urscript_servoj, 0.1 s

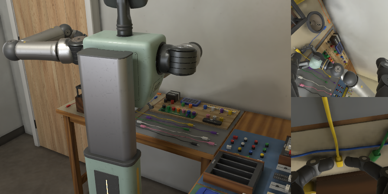R joints 83 -5 -127 73 -20 8 4, 493 209 0, -1 55 -84, -99 12 9, 15, tips 0 -18 129, 23 103 129, 0 15 131, -23 99 132. L joints 101 106 -91 135 -44 8 -100, 481 336 343, 67 -47 -57, 37 -46 81, 126, tips 0 76 145, 23 -102 130, 0 -74 147, -23 -102 130. Torso joints 781. Base. Camera -1043 -588 849, 83 38 -40, 41 -91 -3
servoj([1.4506, -0.0916, -2.2175, 1.2737, -0.3489, 0.1364, 0.0621]) # right
rq_move(224) # right
set_thumb([0.000, -0.018, 0.129]) # right
set_index([0.023, 0.103, 0.129]) # right
set_middle([0.000, 0.015, 0.131]) # right
set_ring([-0.023, 0.099, 0.132]) # right
servoj([1.7614, 1.8470, -1.5811, 2.3495, -0.7638, 0.1434, -1.7390]) # left
rq_move(0) # left
set_thumb([0.000, 0.076, 0.145]) # left
set_index([0.023, -0.102, 0.130]) # left
set_middle([0.000, -0.074, 0.147]) # left
set_ring([-0.023, -0.102, 0.130]) # left
set_torso([0.781])
set_base([0.000, 0.000, 0.0000])

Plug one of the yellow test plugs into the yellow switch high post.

servoj([1.4485, -0.0914, -2.2184, 1.2726, -0.3478, 0.1356, 0.0608]) # right
rq_move(243) # right
set_thumb([0.000, -0.013, 0.129]) # right
set_index([0.023, 0.102, 0.129]) # right
set_middle([0.000, 0.010, 0.131]) # right
set_ring([-0.023, 0.102, 0.129]) # right
set_index([0.023, -0.103, 0.129]) # left
set_ring([-0.023, -0.103, 0.129]) # left
